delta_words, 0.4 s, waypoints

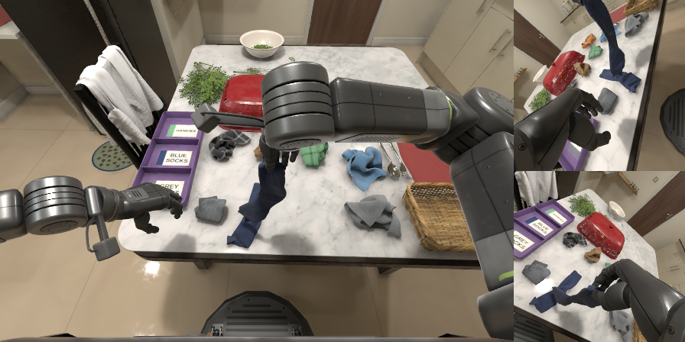R 28 349 277, 0 100 -8, 3 8 100, 0, tips 17 44 123, 24 58 126, 5 58 125, -12 51 122, -27 53 109. L -216 499 225, 1 100 0, -71 0 -71, 39, tips 15 -19 124, 21 -74 125, 4 -74 125, -13 -75 122, -28 -76 109. Base. Head 0 52. Camera 644, 0 80 60, 100 0 0

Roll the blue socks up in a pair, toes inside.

R right 15 up 11 near 10 tipnear 1 ccw 2t501526487i496482492m500491496r500501500l500500500 L right 0 open 1t500500500i500500500m500500500r500501500l500501500 B500500500 E499499
